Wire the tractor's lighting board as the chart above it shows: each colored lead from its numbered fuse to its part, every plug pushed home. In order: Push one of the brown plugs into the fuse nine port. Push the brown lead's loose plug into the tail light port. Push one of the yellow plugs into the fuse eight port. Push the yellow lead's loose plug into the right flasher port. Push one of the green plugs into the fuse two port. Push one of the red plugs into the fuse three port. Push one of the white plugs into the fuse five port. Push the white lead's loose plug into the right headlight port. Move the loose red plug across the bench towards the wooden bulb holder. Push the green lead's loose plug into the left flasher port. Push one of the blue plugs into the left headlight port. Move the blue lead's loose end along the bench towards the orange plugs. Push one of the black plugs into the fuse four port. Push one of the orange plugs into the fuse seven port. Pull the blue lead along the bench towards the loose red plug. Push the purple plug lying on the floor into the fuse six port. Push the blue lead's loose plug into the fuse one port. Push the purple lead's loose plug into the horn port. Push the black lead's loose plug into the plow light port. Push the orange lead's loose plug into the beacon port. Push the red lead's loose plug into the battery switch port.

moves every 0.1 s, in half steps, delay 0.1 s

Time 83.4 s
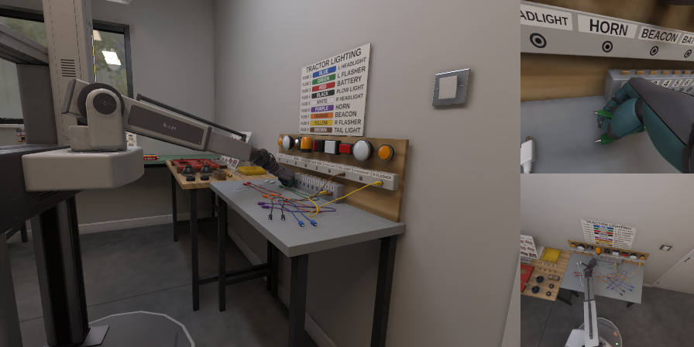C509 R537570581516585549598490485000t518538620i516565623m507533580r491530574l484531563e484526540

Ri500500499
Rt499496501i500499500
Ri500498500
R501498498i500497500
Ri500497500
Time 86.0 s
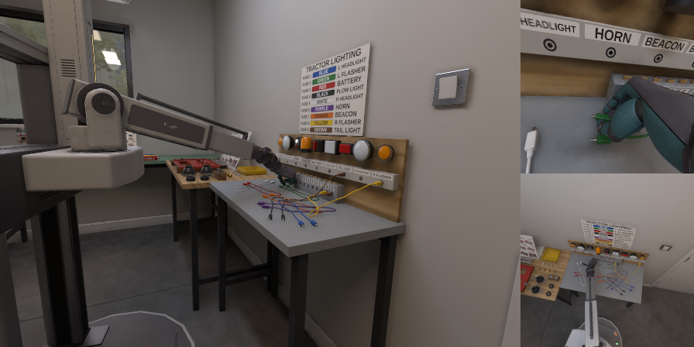C509 R536569581510586550599489499003t515531622i516563622m507536587r491531578l482532570e487524536

Rt499503501i499507501
R503508499t499503501
Rt498503500i500504500
R503506499t498500500i500495500
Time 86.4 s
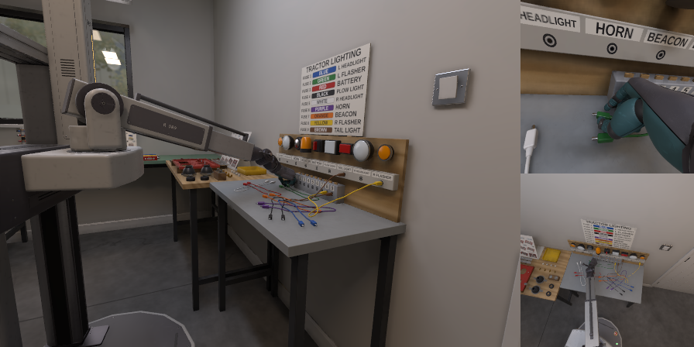C509 R536570581510586550599489499002t517537622i515570623m507536587r491531578l482532570e487525536

Rt499509496i502484497m500499498r500499498l501500499
Rt500521490i504472493m500498496r500499496l501499496
Rt503530482i507466486m500498496l502499496
Rt502530482i506468486m500498496r500499496l502499496
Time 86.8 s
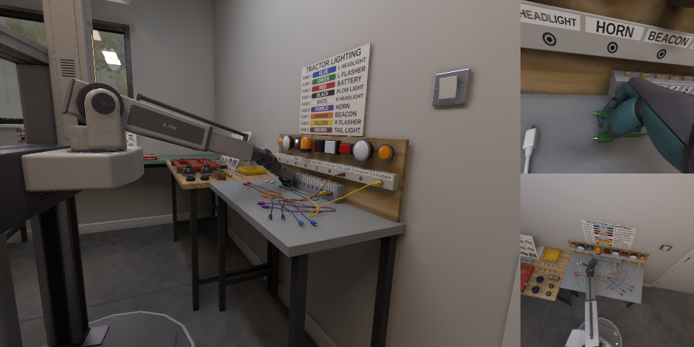C509 R536570581510586550599489499000t518540620i516561622m507535584r492531576l482532568e487525536

Rt503531482i507467485m500498496r500499496l502500496
R501494498m500498496r500499496l501499496
R501484498m500499496r500499496l501499496
R501464498502502501500t501527485i505472489m500499496r500499496l500499496
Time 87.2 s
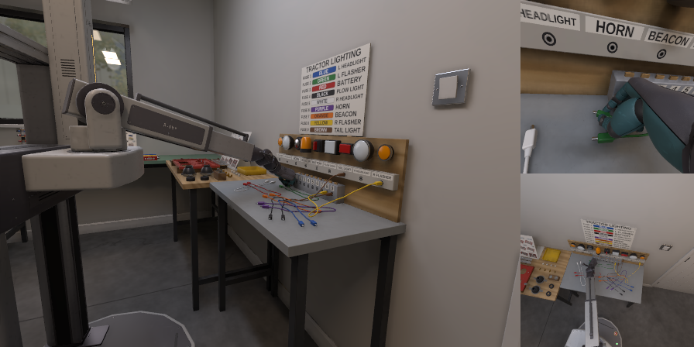C509 R536570581510586550599489499000t518541620i516561622m507533580r492530573l484531563e487525536

R501442496502506501500t500520491i503480494m500499496r500499496
R498430489503516499500t499513495i502487497m500499496r500499496l500500497
R495430482503526499500t500512495m500499496r500499496
R492444477504532501500t500514494i502489497m501499496r500500496l500501499
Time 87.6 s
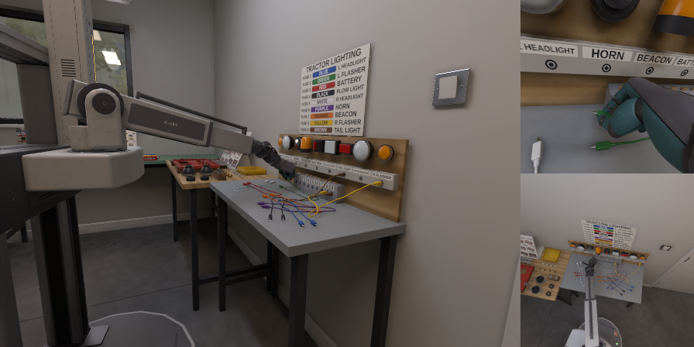C509 R536557580514585550599490491000t517539621i516561622m506532575r492528568l483530558e484513537

R490460476507534500500t501516493i502488497m500500497l500501499
R489478473507536500500t501518492i502486496m500500497r500500497
R489490470506536499500t501519491i502483495m500501498r500501497
R487500469506536499500t501521490i503481494m500501498
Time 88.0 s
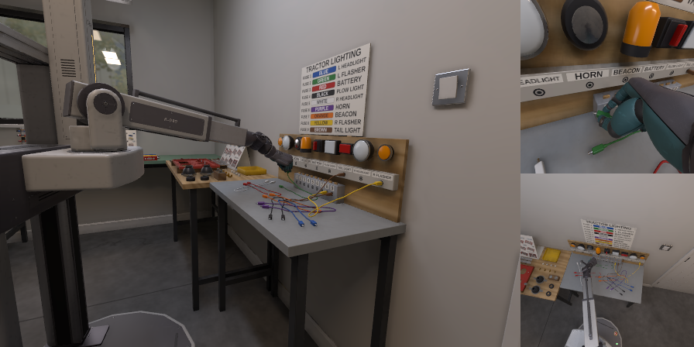C509 R534550575524583550595491469000t517539621i516561622m507532572r492528565l483531556e479509538

R486508471506536499500t502523488i504477492
R489512470506536499500
R492516470504536501500t502525488i504475491
R492520473504536501500t503526487i505474490
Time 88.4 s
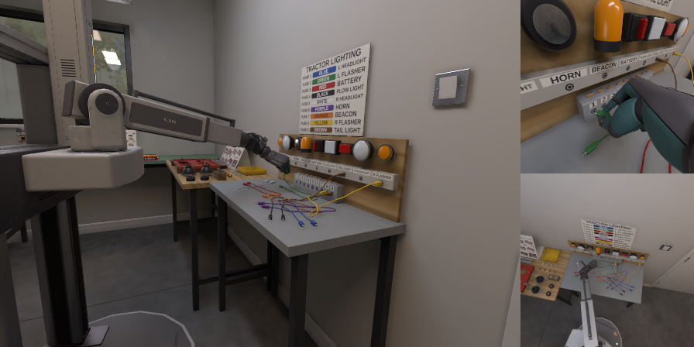C509 R532551568539581544582492443000t517540621i516561622m507533570r492529564l483531556e472511541

R495524475504536501500
R502524477506536499500
R506524480506536499500
R512526486506534502500t503526486i505472490
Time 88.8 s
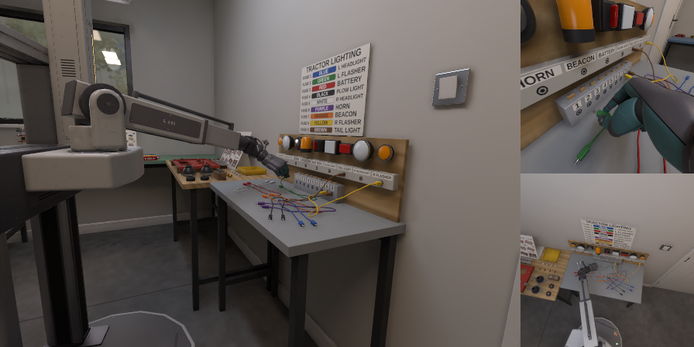C509 R532555562550579536564495423000t518541621i516562622m507533570r492529564l483531556e472515545

R521528490506532502500t503527485i505471489
R531526497504528501500t502524487i505473490
R535524505502522501500t501517492i503483495
R533518508502514501500t500510496i501490498m500499499r500500498l501500500
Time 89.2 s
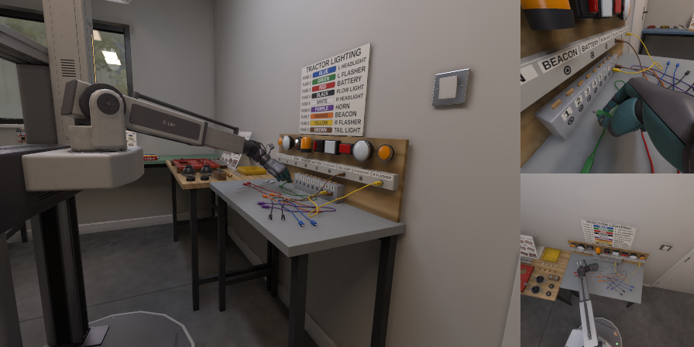C509 R537561561557578527545498411000t518541621i516561622m507533570r492529564l483531556e479520553

R524512507m500500499
R515506503500502500500r500500499
R507502500i501491498l500500501
hold
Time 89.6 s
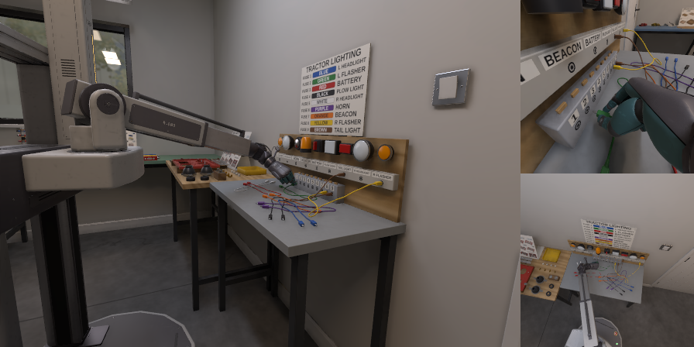C509 R541563562558578525541499409000t518540622i516562622m507532569r492529563l483531556e483521555

R501500498
Ri501490498l501500501
R504500501
R511498505
R515498506
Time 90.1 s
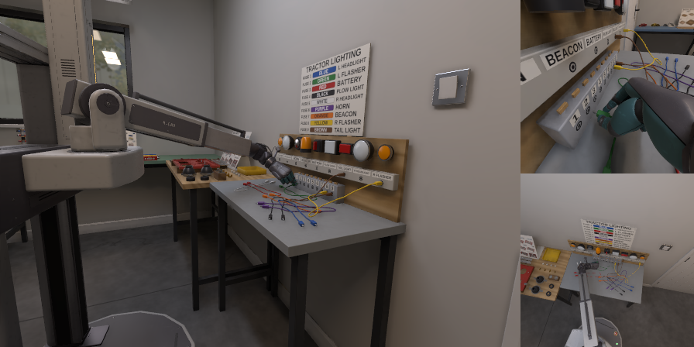C509 R542563563558578525541498409000t518540622i516562622m507532569r493529564l483531556e484522556

R514498505
R510500502
R509500501
hold
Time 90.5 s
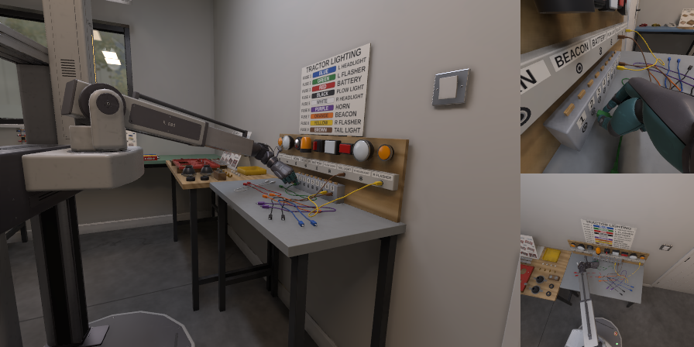C509 R544563564558578525541498409000t517540622i516562622m507532569r493529564l483531556e486522557

R504500501t502514494i502488497m500500501r499500499
Rt502517493i502485496
Rt503519491i503482495
Rt503522489i504477493
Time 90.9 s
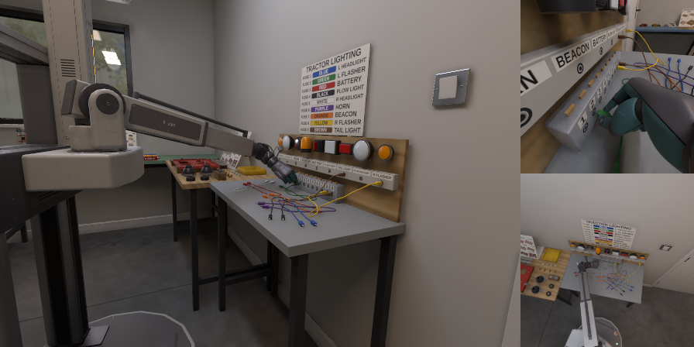C509 R544563564558578525541498409000t517541621i516562622m507532570r492529564l483531556e486522557

R504498501t504525487i505474491
R506496502i504476491
R508496503t503524488i504477492
R509498504t503523488m500500499
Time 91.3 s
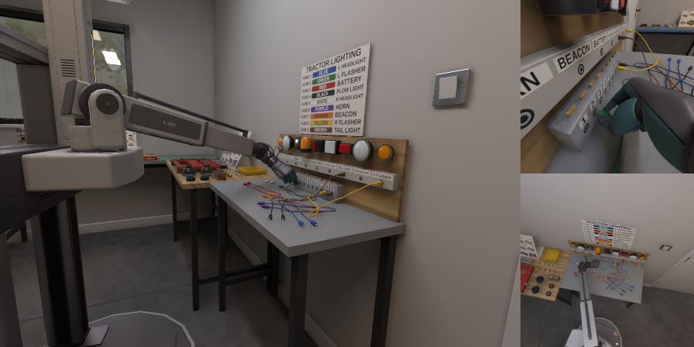C509 R544563564558578525541498409000t517541621i516562622m507532570r492529564l483531556e486521557

R510500507t504525487i505474491
R510502510t505527485i505471489
R509504511t505527485i506470488
R509504511t505525485
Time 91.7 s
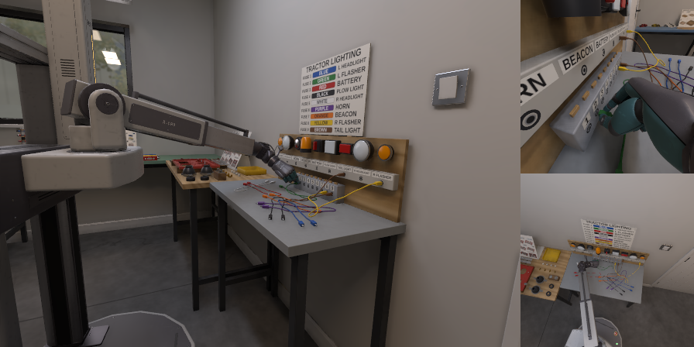C509 R545562565558578524541498409000t516543621i516563622m507533570r492529564l483531556e487521558

R509502508t505524486i505470489
R511502505t505525486i506468488
R510502502t505527484i507463485
R510504500i507463484
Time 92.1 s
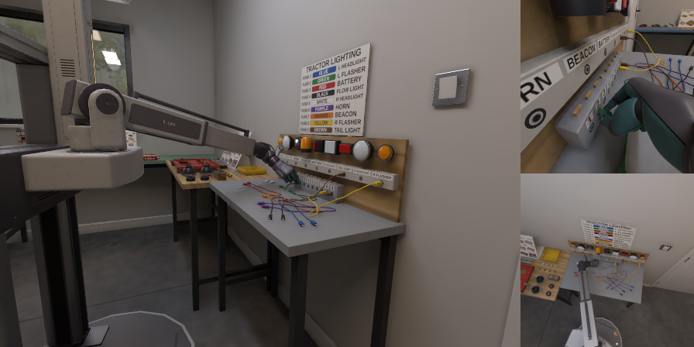C509 R546562566558578524541498409000t517544620i515564622m507533570r492529564l483531556e487521559

R508504498i507466486
Rt505526485i506467487
Rt505525486i506469488
R507502500
Rt504523488i505471490l500500501
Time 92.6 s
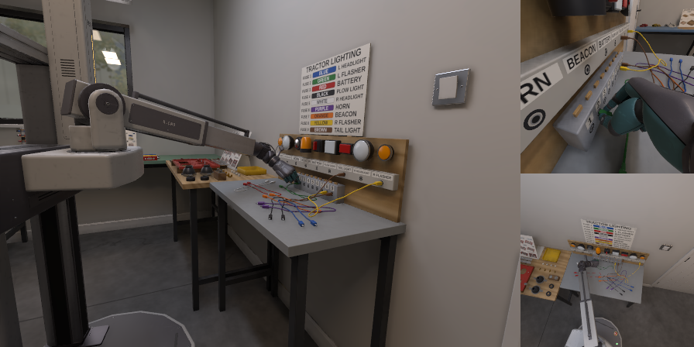C509 R546563566558578525541498409000t517543620i516563622m507533570r492529564l483531556e488521559

Rt502511495i502486497
R506502499t500500499i500501500r501500500l501500500
Rt500500499r501500500l501500500
R504502498t501500500i500501500r499500500
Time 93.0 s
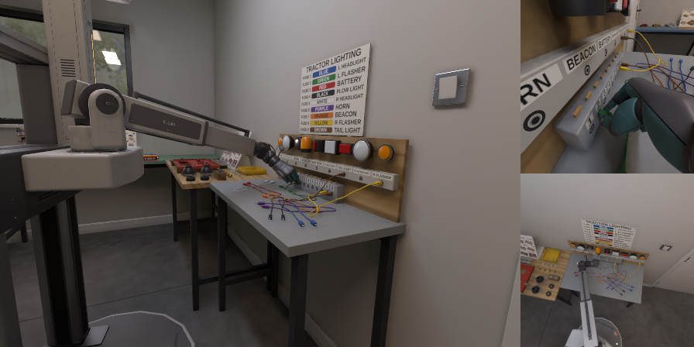C509 R546562566558578525541498409000t517541621i515564623m507532570r493529564l483531556e488521559

R502500494t501500500i500501500r499500500
R501500491t501500500i500501500
R491490492500498500500t500498499i499504500
R476476488500496500500t500498499i499503500
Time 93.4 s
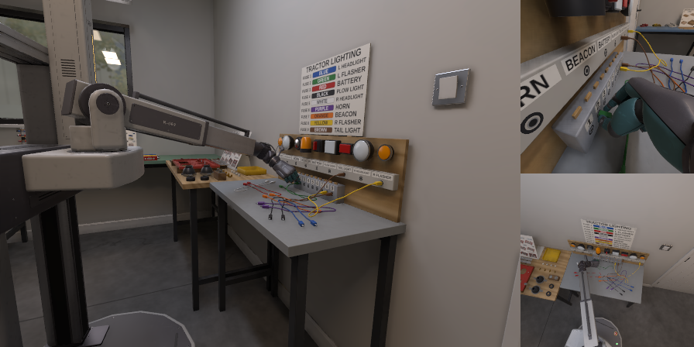C509 R546562565558578525541499409000t517539621i515565623m507532570r492529564l483531556e488521558

R458468490500488500500i500501500
R447468492501476498500t499495501i500499500m500501507r500500503l500499504
R443472497499466497500t499490501i500502500m500501506l500500508
R444476503498462499500t498491501i500501500m500502512r499501509l500500506
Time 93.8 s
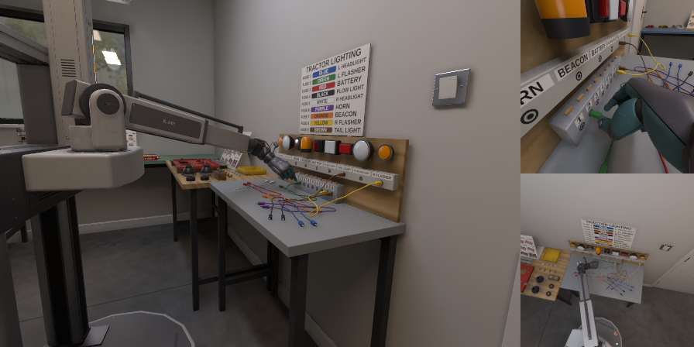C509 R538557564556577530550498413000t517537620i515567623m507533571r492529565l483530557e479516552

R447484510498462499500m500502507r499501506l500502509
R449490511499462497500t499497501m499503505
R453494511499462497500m499501503r500501503
R455494512501462498500m500501503r500501503l500501504
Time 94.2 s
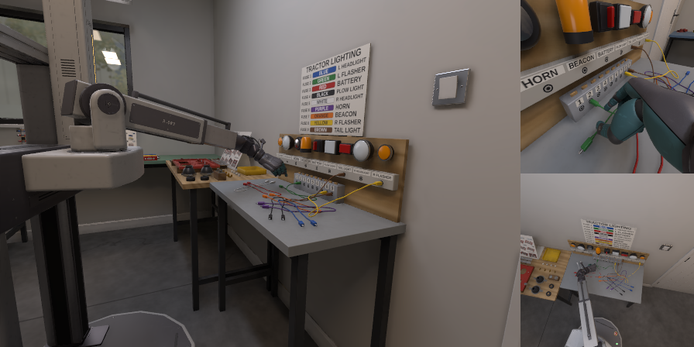C509 R525553566545577545574496433010t515527622i515568623m506536582r491530574l482531567e464513540

R458498515500464500500r500501503l500501502
R458500515498464499500m500501502r500501502l500501502
R459502517499462497500m500501502l500501502
R460502519501462498500m500500502
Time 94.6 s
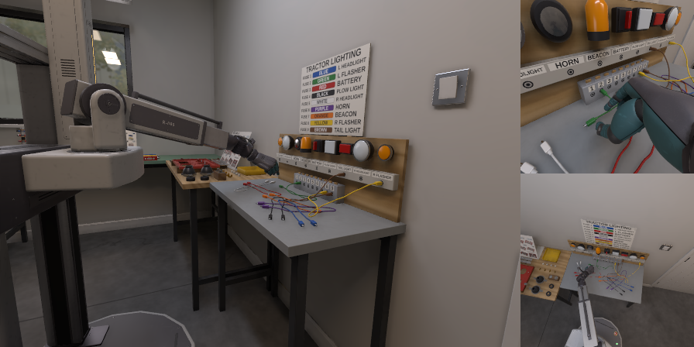C509 R515553570533577555589494455011t515527622i515568623m506536585r491531578l482532569e457513532

R463504518500462500500
R463504518500462500500
R463506518500462500500
R463508518499462497500
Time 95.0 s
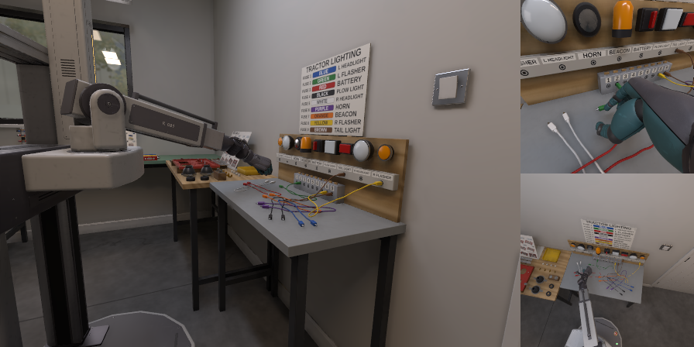C509 R505554574517577561598493481011t515527622i515568623m507536586r491531578l481533570e454513527

R466508518499462497500
R469508517500466500500
R473506515500468500500
R475508514500470500500
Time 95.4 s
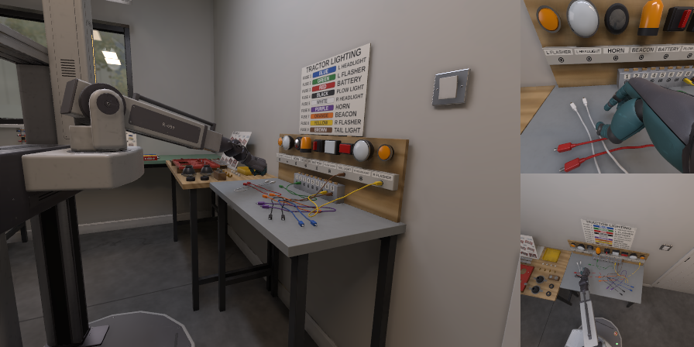C509 R497556579502577563599492507011t515527622i515568623m507536586r491531578l481533570e454515523

R478508511500472500500
R478510511500474500500
R479512512500472500500
R480514511500472500500
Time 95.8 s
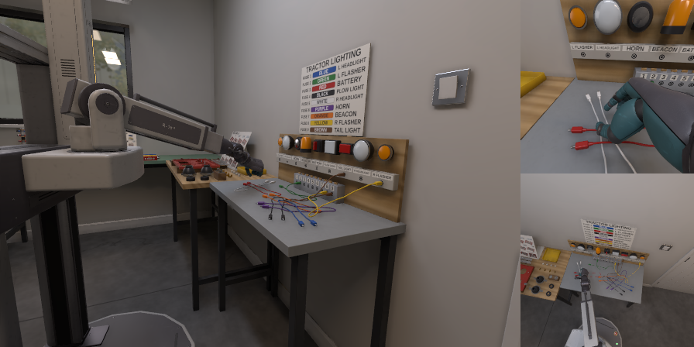C509 R492557581491578562596491525011t515527622i515568623m507536586r491531578l481533570e455516522

R482514509500474500500
R485512507500476500500
R491514506500480500500
R496516502500488500500
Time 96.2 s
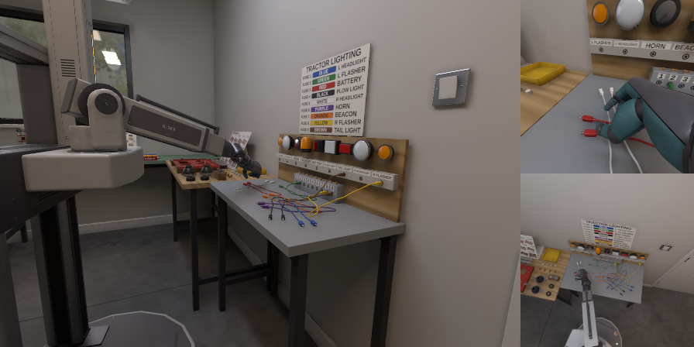C509 R487560583479578559589490544011t515527622i515568623m507536586r491531578l481533570e459519521

R497512501500494500500
hold
R501502498
hold
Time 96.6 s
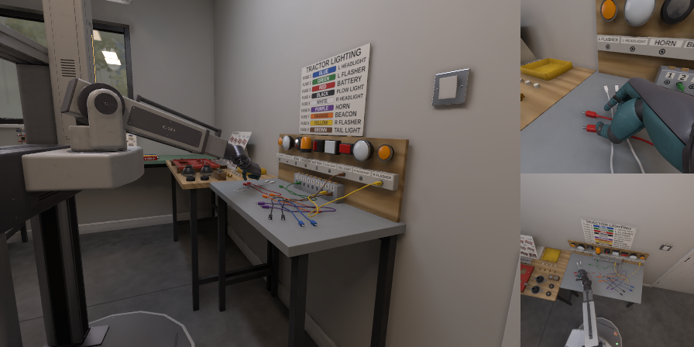C509 R486562584477578558587490548011t515527622i515568623m507536586r491531578l481533570e459521521

hold
R501502513500498500500
R499508533500494500500t500501500i500501500
R499516543498492499500t500505500i500498500
R500522539500492500500t500506500i500497500
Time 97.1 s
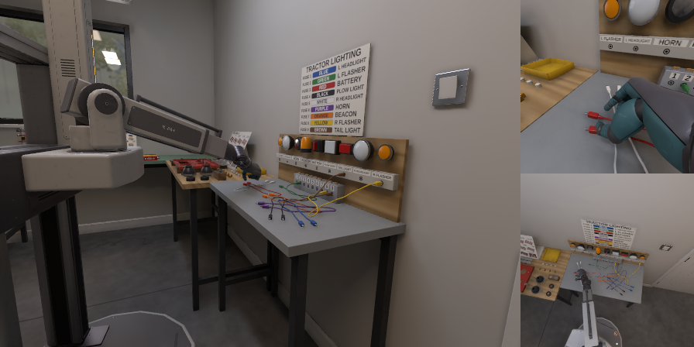C509 R486564588476578557586490550010t515527622i515569623m507536586r491531578l481533570e461522526

R501526527t500506500i500496500
R500530514500498500500t500505500i501495500
R501522506t500505500i501495500
R503512499t500504500i501495499
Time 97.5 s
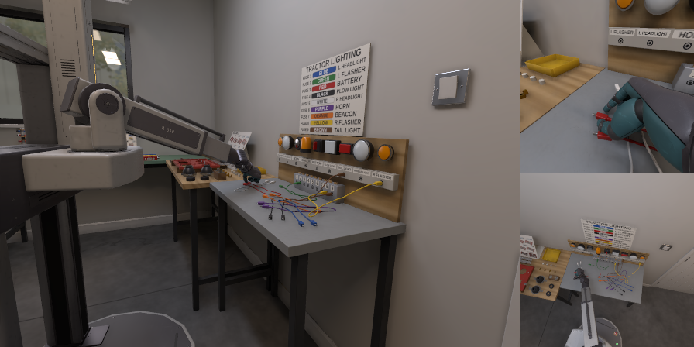C509 R485569594474578556584490553000t516535622i516564622m507536586r491531578l481533570e462527530

Rt498503500i500495499
R503506499t498500499i500499500
Rt499514494i502485496m500499498r500499497l501499498
Rt501527486i505472489m500498496r500499496l502499496
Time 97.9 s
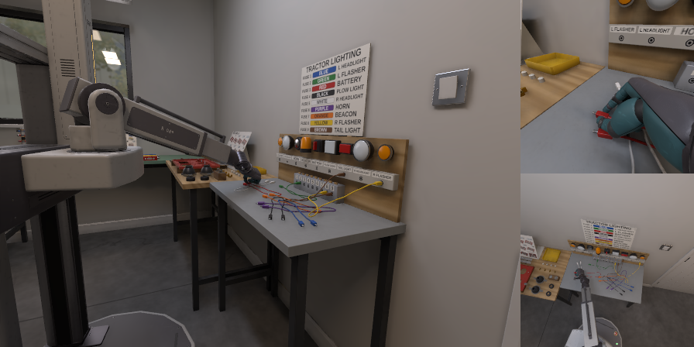C509 R485570593474578556584490553000t518537622i516561622m507536586r491531578l481533570e462528530

R503502499t502533481i507465483m500498496r500499496
Rt501530483i506469486m500498496r500499496l502500496
Rt501529485m500498496r500499496l501499496
Rt500527486i505472488m500499496r500499496l501499496
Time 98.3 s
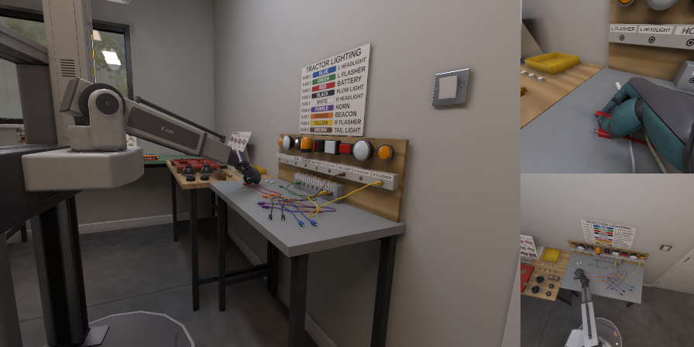C509 R485570594474578556584490553000t518538621i516559622m507534582r492530574l483531566e462528530

Rt500524488i505475490m500499496r500499496l501499496
R502494497t499522490i504477492m500499496r500499496l501500496
R503484495t499520491i504479492m500499496r500499496
R511466488501506503500t500516493i503483494m500499496r500499496l500500498
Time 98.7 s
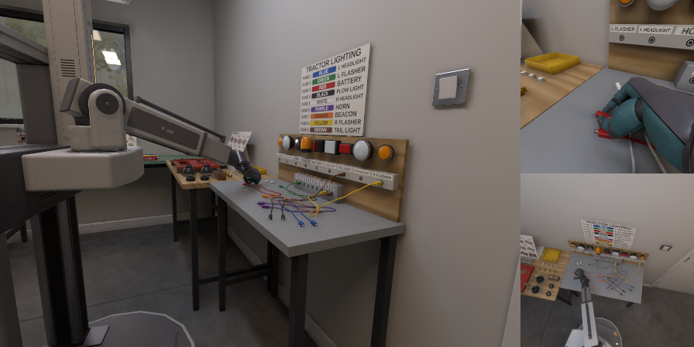C509 R485570593474578556584490553000t517538621i516559622m507532577r492529570l484530560e462527530

R519450477501514503500t500510496i501492498m500499496r500500496l500500498
R525446464502524504500t501508497i501497499m500500497
R530452453502534504500t501508498m500501499l500501501
R535460449502538504500t501510497i501494499r500501498
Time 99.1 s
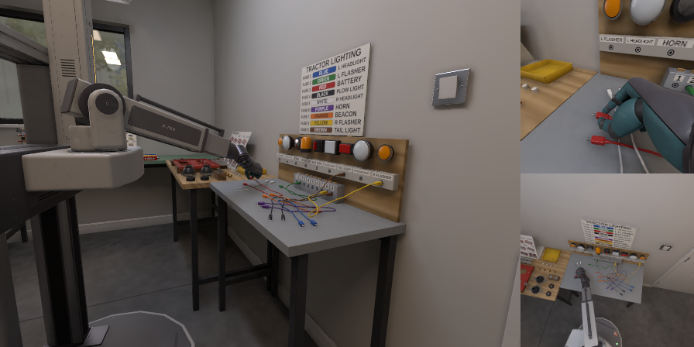C509 R490560588479577560591492542000t515537622i516560622m507532572r492529566l483531557e460518525

R537468450504538505500t502514495i502487496
R536476452504536505500t503521490i503477492
R534484455501534506500t504527486i505471488m500500499
R534488458501536506500t505529484i502470486r500500498l501500500
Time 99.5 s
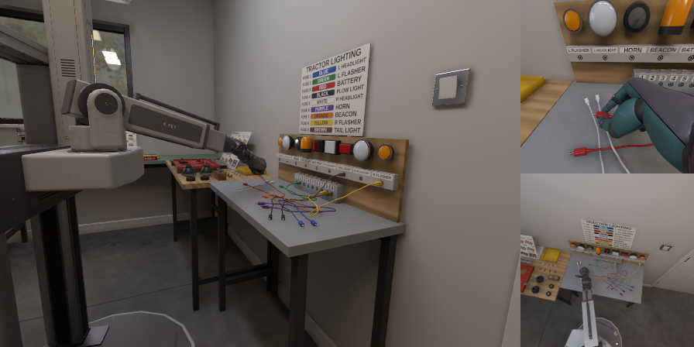C509 R497554579492576565598494519000t515538622i520560622m507532572r492529565l483531558e458514521

R536492459501538506500t508527485m500500498
R536494459502538504500t511525487i502475489l501500499
R536496459502540504500t512523488i503478491r499500498
R536500462501540506500t511522489i503480492
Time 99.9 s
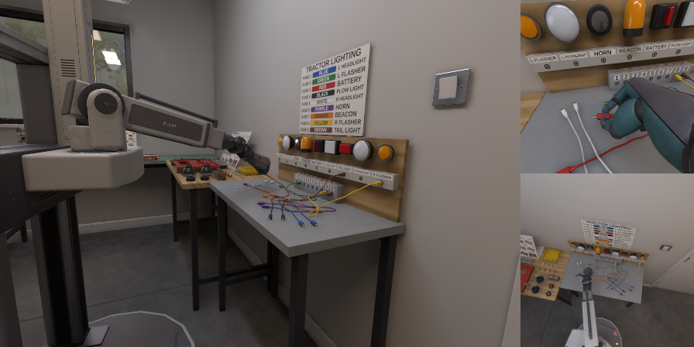C509 R505552569508575566599499489000t513538621i517558622m507532571r492529565l483531557e457511519

R537502465501540506500t508522490i503480493
R540504467501540506500t504523489i504477492
R541506470501540506500t501526487i503473489
R539508471501540506500t502525487i500472488
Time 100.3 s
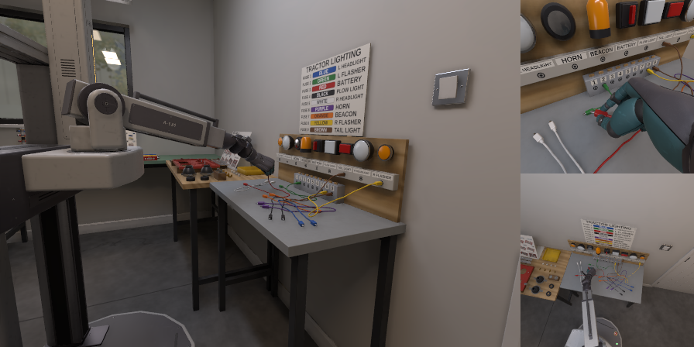C509 R512552563522575563593503464000t519539621i522560622m507532570r492529564l483531557e458511521

R540510474501540506500t503522490i503478492m500500499
R543512476501540506500t502519491i503482494
R546514479501540506500t502517493i503484495
R549516483501540506500t500516493i502486495
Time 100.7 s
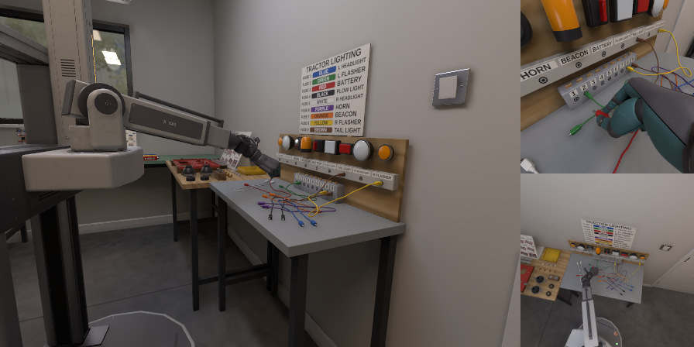C509 R523554556538575554577507437000t519538622i516559622m507532570r492529564l483531557e465512528

R551518487503540507500t500515494i502486496
R553520490501538506500
R556522493501536506500t500519491i503480493
R554522499502532504500t501523489i504478492
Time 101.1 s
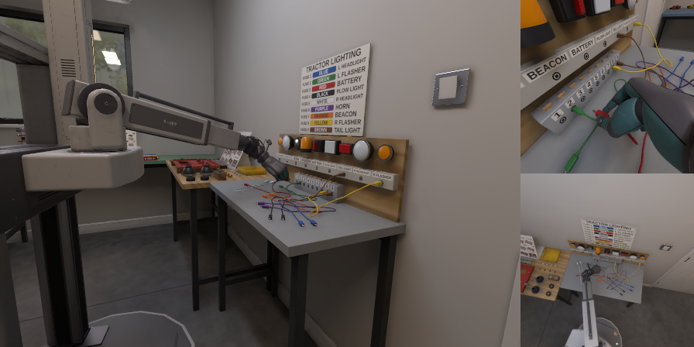C509 R532557554547576545558511420000t519538622i516559622m507532570r492529564l483531557e473513535

R551520504502526504500t500514494i502487496r500500498
R540518506501516503500t499509497i501492498
R530514506t499508497i501493498
R518508503500502500500t498509497i501491498
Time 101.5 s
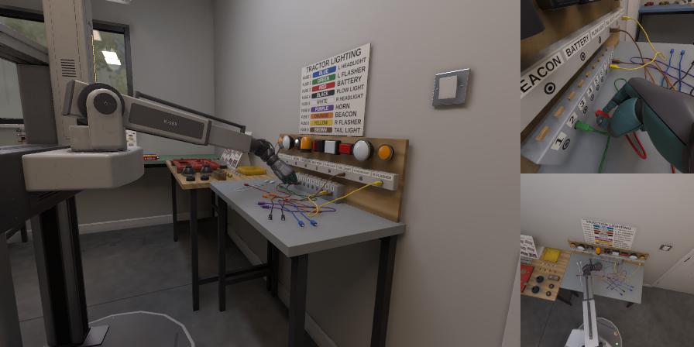C509 R543562555553577536542513410000t519538622i516560622m507532570r492529564l483531556e486517543

hold
Rt499511496i502489497
Rt500512495
Rt500511496i501491498
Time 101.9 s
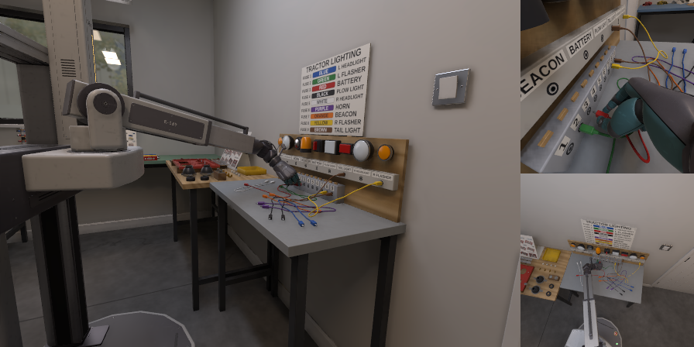C509 R545562555553577535541513410000t518537622i516560622m507532570r492529564l483531556e487517544

hold
R503500502t500512495i502489497
R507498505t500511495
R508498506t499511496i501490498
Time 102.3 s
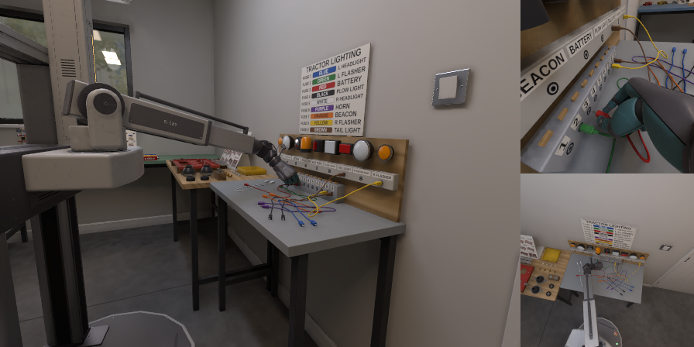C509 R545563555553577536541513410000t518538622i516560622m507532570r492529564l483531556e487518544

R511500505t499510496
R510500502t500512496i502488497
R509500501i502489497
Rt500511496i502490498
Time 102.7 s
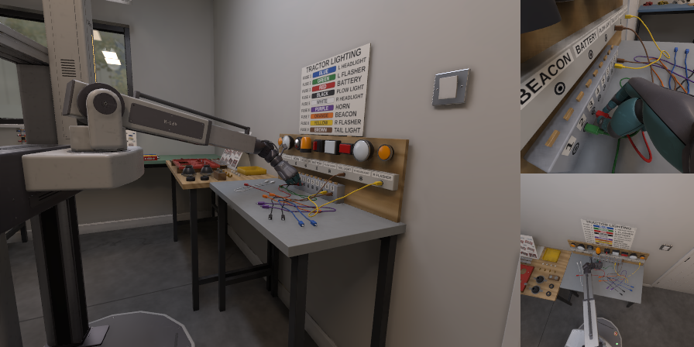C509 R547562556553577535541513410000t517537622i516559622m507532570r492529564l483531556e489517545

R504500501t500513495i502489497
Rt500514494
Rt501515493i502487496
Rt501517492i502485495
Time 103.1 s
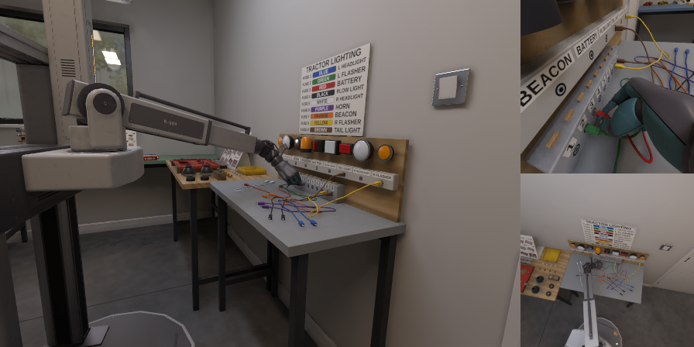C509 R547562556553577535541513410000t517538622i516560622m507532570r492529564l483531556e489517545

Rt501518492i503482494
R504500498t502523489i505476491
R507500497t503528485i506470487
R508500496t503530483i506468486
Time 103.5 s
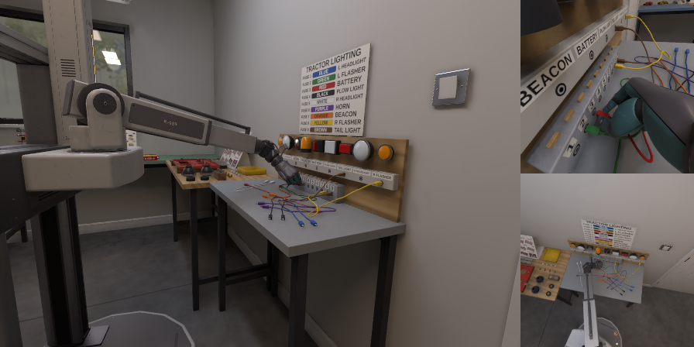C509 R547562556553577535541513410000t517539621i516560622m507532570r492529564l483531556e490517545

Ri506469486
R508502498t503529484i506470487
R508502503t503526487i505473489
R510502507t504523489i505476491
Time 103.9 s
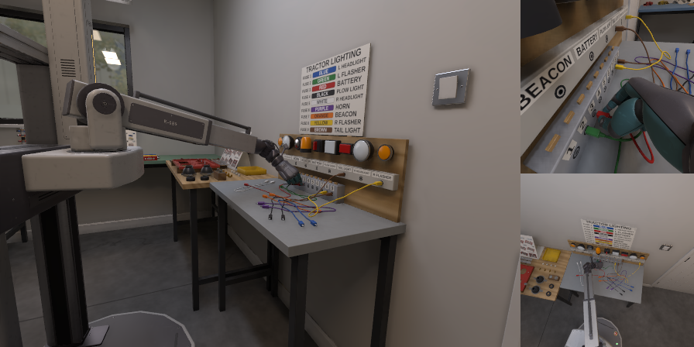C509 R548562556553577536541513410000t516539621i516559622m507532570r492529564l483531556e490517545

R510502510t504520490i504478492
R509504511t504519491i504480493
R508504513t504517493i503481494
R509504511t504517493i503479493
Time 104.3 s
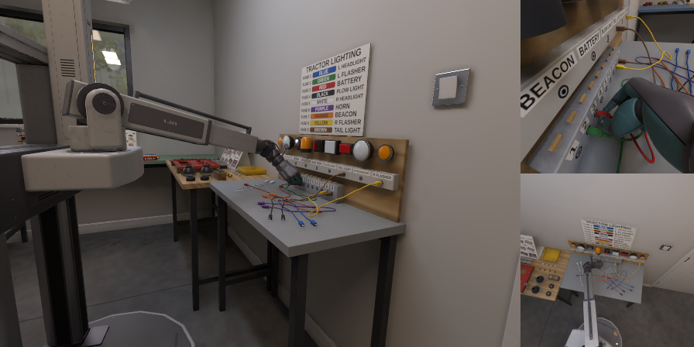C509 R548562557553577535541513410000t515540621i517561622m507532570r492529564l483531556e491518546

R510502507t505520491i503473490
R510504502t506521490
R512504501i505474491
Ri504476491
